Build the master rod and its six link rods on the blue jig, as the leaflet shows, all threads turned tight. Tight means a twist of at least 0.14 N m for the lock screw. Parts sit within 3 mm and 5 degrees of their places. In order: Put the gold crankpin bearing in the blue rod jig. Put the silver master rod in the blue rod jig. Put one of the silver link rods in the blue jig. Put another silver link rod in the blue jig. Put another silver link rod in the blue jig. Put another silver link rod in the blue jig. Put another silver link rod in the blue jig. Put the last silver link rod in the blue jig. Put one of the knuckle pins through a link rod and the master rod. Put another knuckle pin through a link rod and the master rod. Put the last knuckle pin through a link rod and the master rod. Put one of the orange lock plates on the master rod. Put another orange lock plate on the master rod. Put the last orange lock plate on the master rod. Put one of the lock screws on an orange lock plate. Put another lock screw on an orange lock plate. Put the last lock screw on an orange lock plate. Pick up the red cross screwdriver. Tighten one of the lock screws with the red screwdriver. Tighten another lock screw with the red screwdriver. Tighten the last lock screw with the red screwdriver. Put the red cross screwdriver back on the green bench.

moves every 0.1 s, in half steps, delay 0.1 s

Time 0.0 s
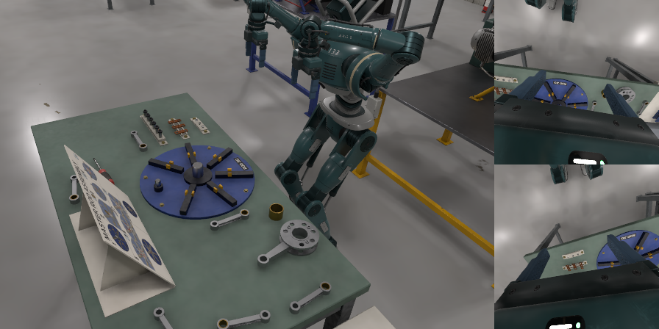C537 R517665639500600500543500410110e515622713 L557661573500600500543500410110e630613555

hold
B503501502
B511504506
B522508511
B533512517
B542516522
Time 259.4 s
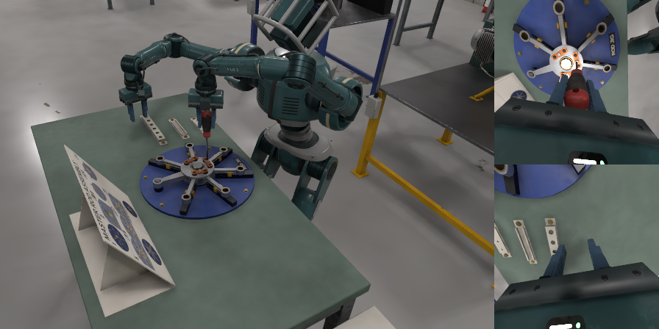C537 R408707590500600500426500433042e433660660 L476686547500600500600500503033e543618516

L499508502500596500500
L500508503501616498500e493532477
L500508503501620498500e493530479
L500508503501620498500e495532478
L502508501501622498500e493534477
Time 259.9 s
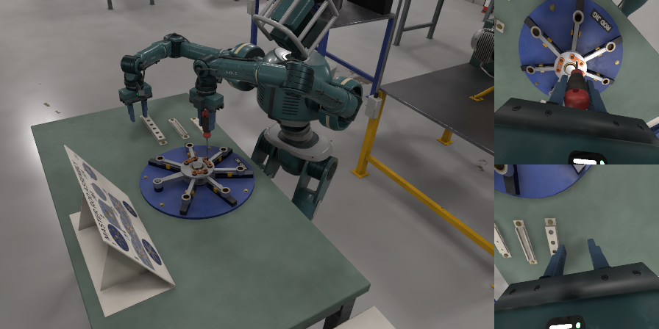C537 R408707590500600500426500433042e433660660 L476686547500600499573499432033e542624512

L502508501501622498500e495534478
L503508502501622498500e495534481
L504508501501622498500e494534482
L503508500501620498500e494532485
R500500500 L503508500502620497500e493532487
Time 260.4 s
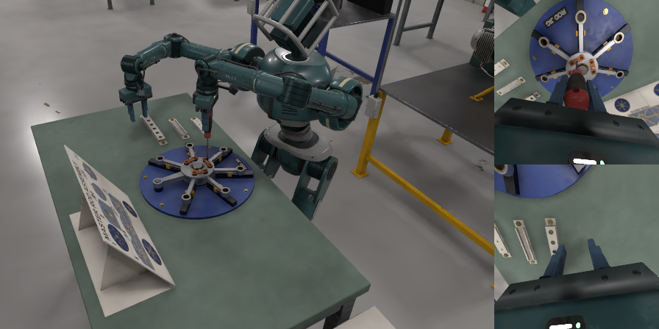C537 R408707590500600500426500433042e433660660 L477686548499600499470498405033e540632507

L503508500501620496500e495524491
L503508500500622497500e496518492
L501508498500622497500e496522492
L501508498500620497500e493528492
L500508497500622497500e493530492
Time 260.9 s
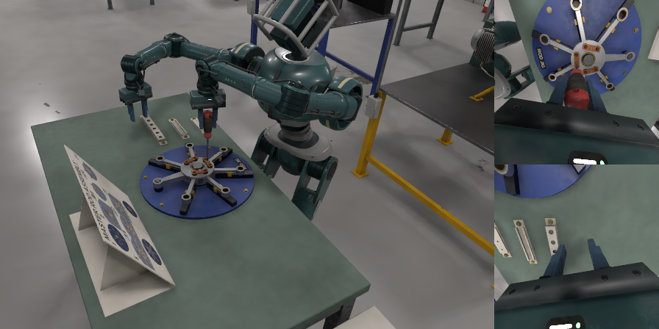C537 R408707590500600500426500433042e433660660 L477686547499600499404498474033e539637505

L500508497500622497500e494524495
L500508497500620497500e494524495
L500508497501620498500e494524495
L498508499501622498500e495522496
L498508499500622497500e493522499
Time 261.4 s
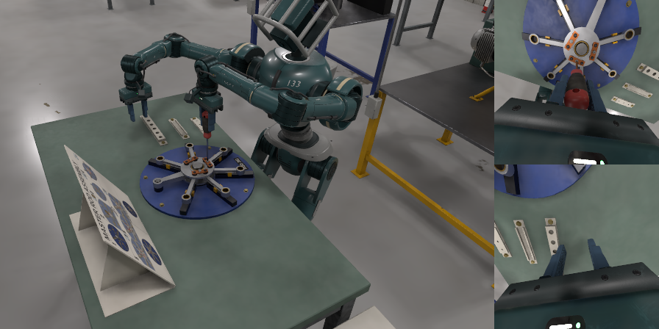C537 R408707590500600500426500433042e433660660 L477686547500600500443500582033e538642504

L497508500498612499500e493522499
L500508500500572500500e497516498
L500508500500528500500
hold
hold
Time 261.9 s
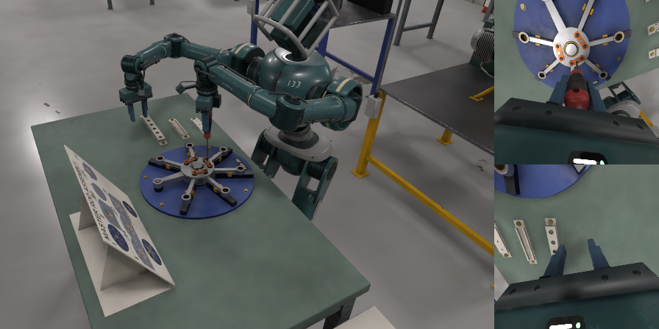C537 R408707590500600500426500433042e433661660 L477686547500600500515500599033e537645504

L498498499501492498500
L498490499503478500500
L501488498502440501500
L503492500499404502500e508480499
L503498500500388500500e506478502
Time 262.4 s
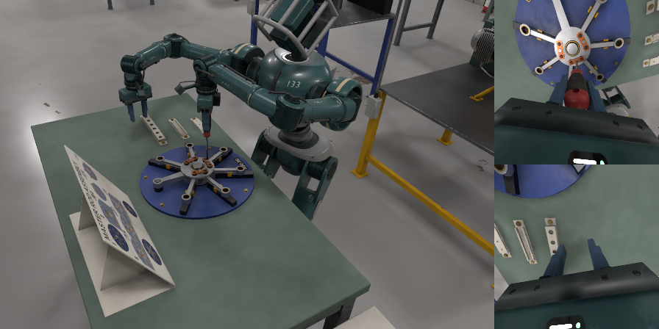C537 R408707590500600500426500433042e433661660 L476685547500600501493499600033e537645504

L502500501500384500500
L502500501500382500500e506482502
L502500501500384500500
L502498501500384500500e508478503
L500500503500384500500
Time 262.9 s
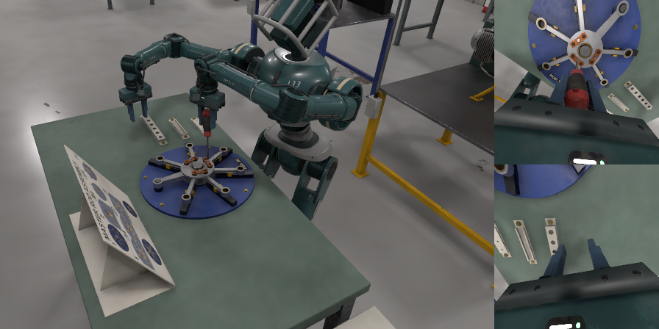C537 R408707590500600500426500433042e433660660 L477684547500600500408500540033e539639505

L499500502500384500500e508476506
L499500502502386501500
L499498502500384500500e508474509
L499498502500382500500
L499500502500384500500e506474512
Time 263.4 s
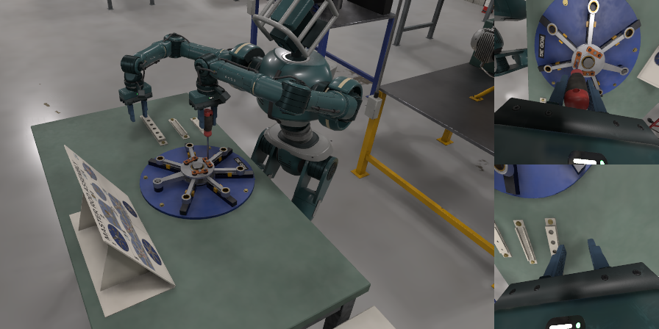C537 R408707590500600500426500433042e433660660 L477685547500600500422500437033e540633507

L500500500500384500500
L498498499499384502500e508470516
L497500500499384502500
L497500500502384501500e506472518
L498500499502384501500
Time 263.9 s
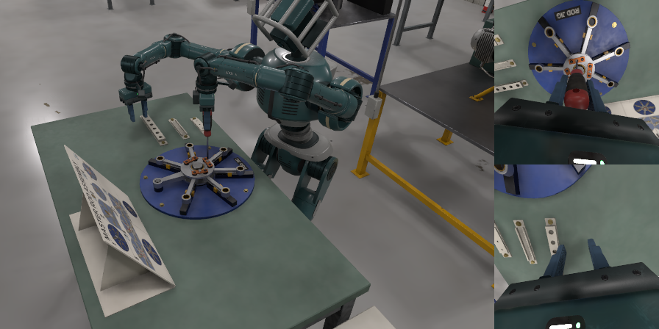C537 R408707590500600500426500433042e433660660 L476685548500600499521499402033e542626511

L500498497500384500500e508470522
L500500497500384500500
L498502499500382500500e507470526
L500506497500392500500
L500510497499434502500
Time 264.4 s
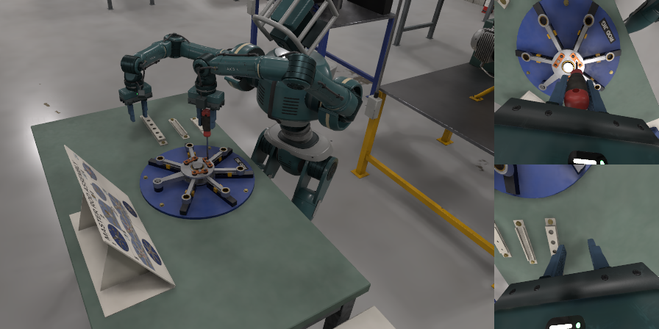C537 R408707590500600500426500433042e433660660 L476685547501600500597499474033e544618517

L500514500499484502500
L500510500500546500500
L499508502500594500500e493526477
L500508503501616498500e494530475
L500508503501620498500e493532474
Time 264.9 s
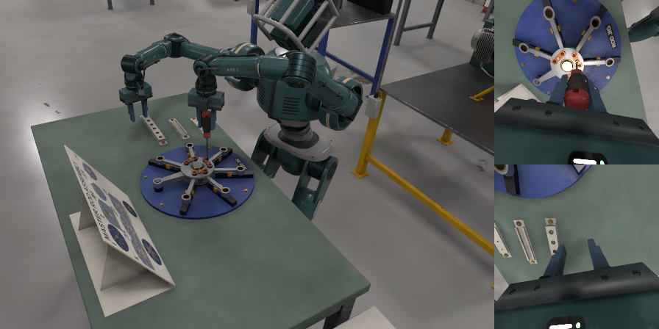C537 R408707590500600500426500433042e433660660 L476686547500600499595500469033e543619516

L502508501501622498500e494534472
L502508501501622498500e494534475
L503508502501622498500e493534477
L503508502501622498500e493536477
L503508500501620498500e493534479
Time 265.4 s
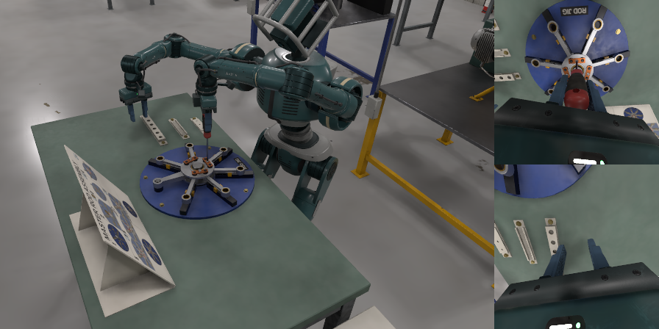C537 R408707590500600500426500433042e433660660 L476686548499600499514499401033e542626510

L503508500501622498500e494534482
L503508500501622498500e494532485
L503508500500620497500e493532487
L501508498500620497500e492532488
L501508498500622497500e493530489
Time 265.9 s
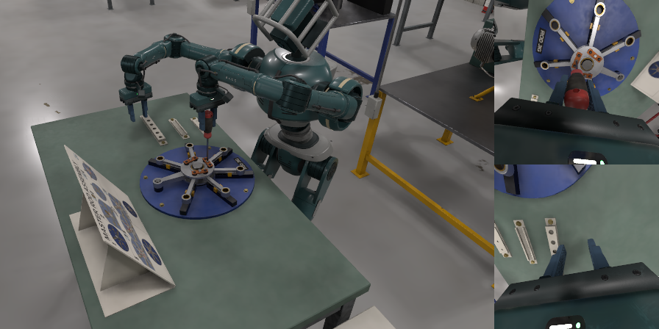C537 R408707590500600500426500433042e433660660 L477686547499600499417499444033e540634506

L501508498500622497500e493528492
L501508498500620497500e493528492
L500508497500620497500e492528494
L500508497500622497500e494524495
L500508497501622498500e494524495
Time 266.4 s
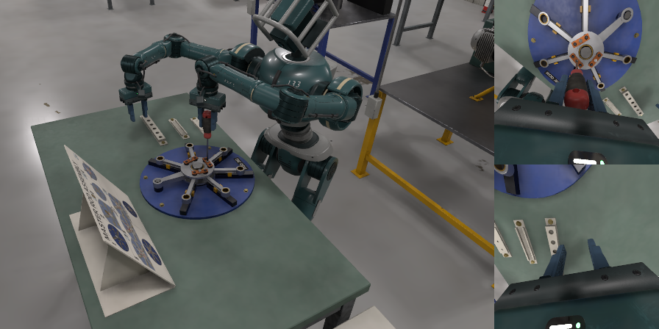C537 R408707590500600500426500433042e433660660 L477686547499600500413499549033e539640504

L498508499501622498500e492524497
L498508499500622497500e494522498
L497508500498612499500e493520499
L500508500500570500500e497514498
L500508500500528500500
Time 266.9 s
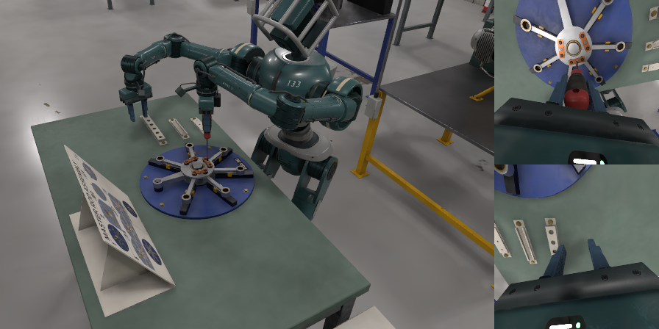C537 R408707590500600500426500433042e433660660 L477686547500600500504500600033e537645504

hold
hold
L498498499501494498500
L498490499501478498500
L500488500502440501500
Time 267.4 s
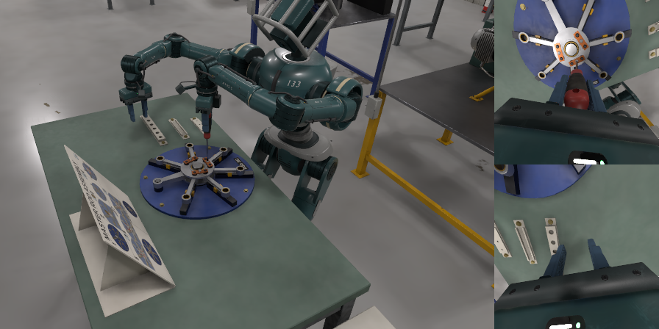C537 R408707590500600500426500433042e433660660 L477686547500600500515500599033e537645504

L503494500499404502500e507482501
L503498500500386500500
L502498501500384500500
L502500501500384500500e510478500
L502500501500384500500
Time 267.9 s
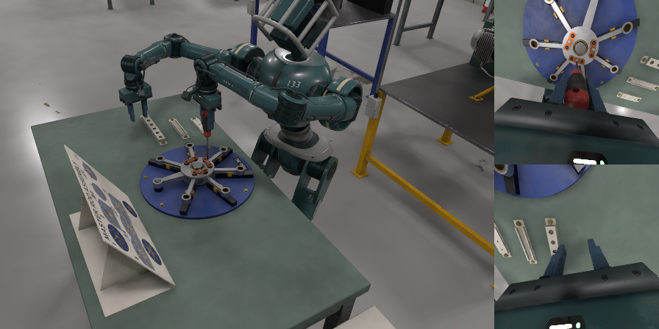C537 R408707590500600500426500433042e433661660 L477685547500600500434500575033e538642505

L502498501500384500500
L500500503502386501500e506478505
L500500500500384500500
L500498500500384500500e507474508
L499500502500384500500
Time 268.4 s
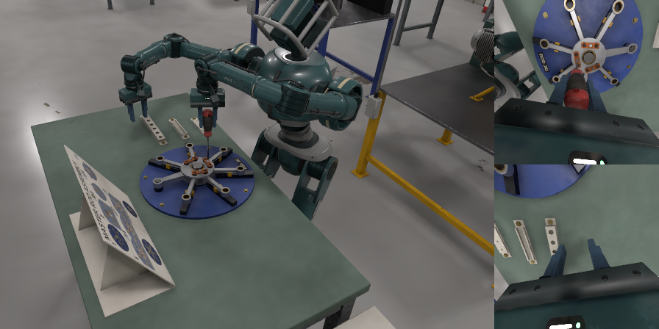C537 R408707590500600500426500433042e433660660 L477685547500600500403500476033e540635506

L499500502500384500500e506474512
L499500502499384502500
L499498502499384502500e506472515
L499498502502384501500
L498500499502384501500e506472518
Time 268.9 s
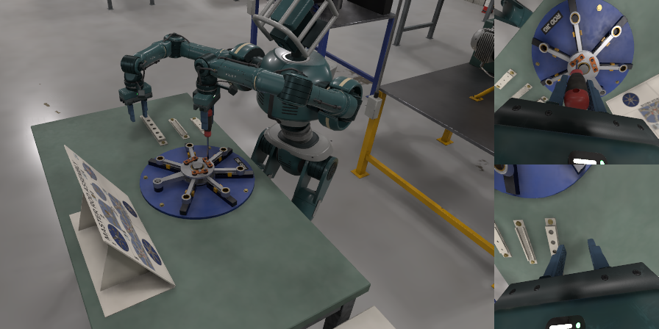C537 R408707590500600500426500433042e433660660 L477685548500600499477499403033e541628509

L498500499500384500500
L498498499500384500500e505470522
L498498499502384501500
L500500497502384501500e507470523
L500504497500384500500
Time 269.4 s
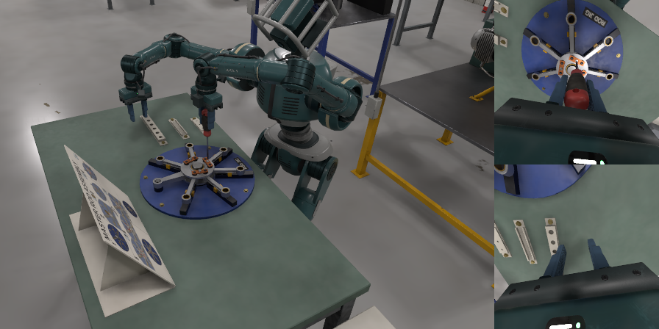C537 R408707590500600500426500433042e433660660 L476685547500600500576500435033e543621514

L498506499500392500500
L498510499499432502500e502484517
L500512500499484502500e499496507
L499510502500544500500e496512489
L499508502500590500500e493526477
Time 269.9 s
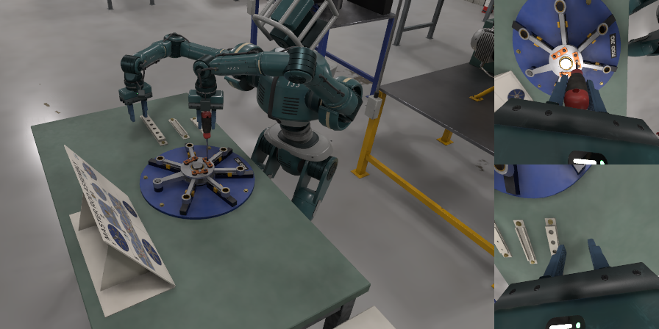C537 R408707590500600500426500433042e433660660 L476686547500600499600500502033e544616519

L502508501501610498500e494530472
L502508501501614498500e494532472
L502508501501614498500e492534471
L502508501501614498500e493534474
L503508502501614498500e493534477
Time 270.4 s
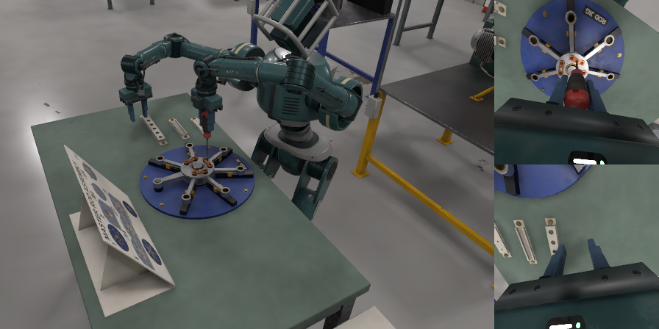C537 R408707590500600500426500433042e433660660 L476686547500600499560499420033e542622513

L503508502501616498500e493534479
L502508501501614498500e492532481
L503508500501614498500e492532481
L503508500501614498500e494532482
L503510500500614497500e493532487
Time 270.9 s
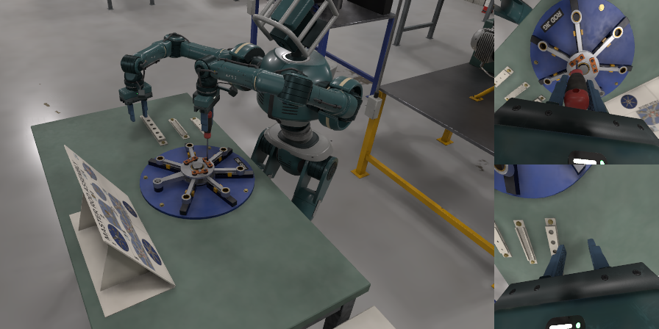C537 R408707590500600500426500433042e433660660 L477686548499600499460499408033e541630508

L503510500500614497500e493530489
L501510498500616497500e494530488
L501510498501614498500e493528489
L501510498501614498500e493530489
L500510497500614497500e493528492
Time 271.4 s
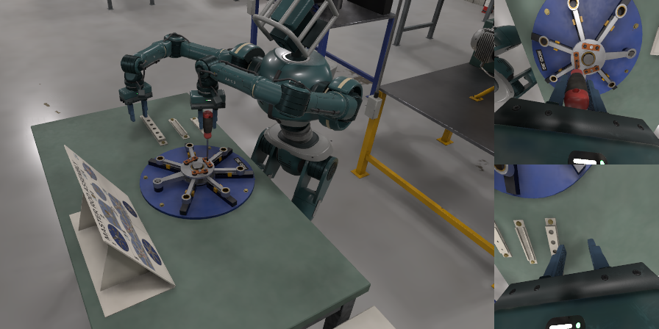C537 R408707590500600500426500433042e433660660 L477686547499600500401499489033e540636505

L500510497500614497500e492528494
L500510497501614498500e492528494
L500510497501614498500e494524495
L498510499501616498500e492524497
L498510499498608499500e494522498
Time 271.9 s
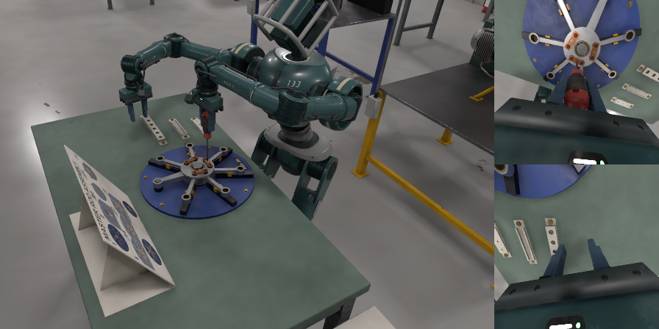C537 R408707590500600500426500433042e433660660 L477686547500600500441500581033e538642504

L500508500500568500500
hold
hold
hold
L498498499501494498500
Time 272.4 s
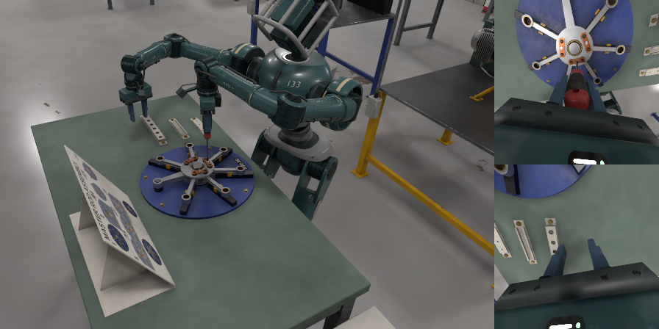C537 R408707590500600500426500433042e433661660 L477686547500600500488500599033e538644504

L500490500501478498500
L502488501500442500500
L502492501499406502500e506480502
L500498500500390500500e505478504
L500500500500386500500
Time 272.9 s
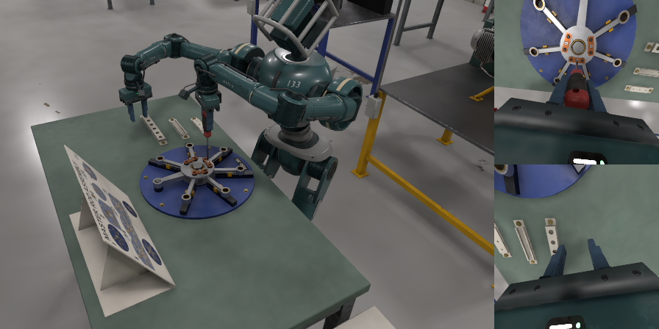C537 R408707590500600500426500433042e433660660 L477685547500600500448500586033e538642504

L502500501500386500500e508480503
L502500501500386500500
L500498500500386500500e508474506
L500500503502388501500
L500500503499386502500
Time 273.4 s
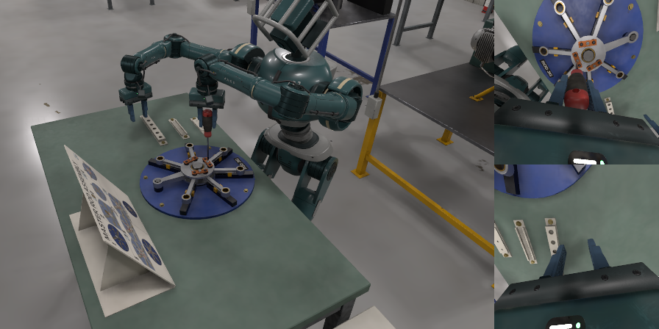C537 R408707590500600500426500433042e433660660 L477685547500600500400500496033e540636506

L499500502500386500500e507474511
L497498500500386500500
L497498500500386500500
L500500500502386501500e507472513
L500500500502388501500
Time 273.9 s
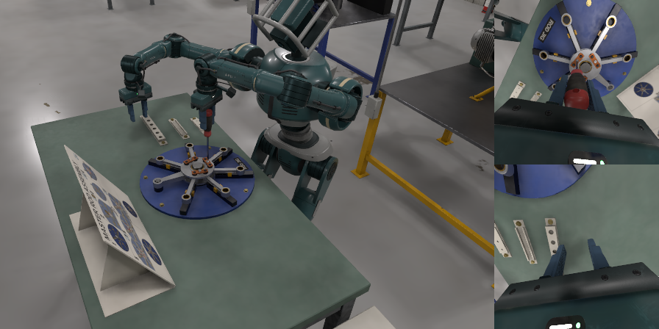C537 R408707590500600500426500433042e433660660 L477685548500600500447500415033e541630508

L498498499500388500500
L497500500500386500500e504472521
L498500499500388500500
L498498499499386502500e507468523
L498498499500386500500
